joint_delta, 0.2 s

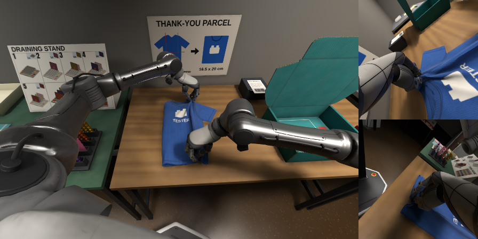R joints 67 35 -75 123 83 -56 -19, 421 73 839, 0 0 -100, -42 91 0, 0, tips 19 52 130, 31 60 135, 7 60 135, -11 57 131. L joints 55 49 -50 87 87 -60 -27, 720 209 839, 0 0 -100, -43 90 0, 0, tips 19 -50 131, 24 -64 137, 6 -60 135, -11 -55 131. Torso joints 670. Base. Head 22 48. Camera 129 31 1366, 62 25 -75, 37 -93 0

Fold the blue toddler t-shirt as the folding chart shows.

R513496509508507493517500t503528484i490479491m499489495r500499500 L505513509511510488504500t504470482i497527487m499512494r500500500 B500500500
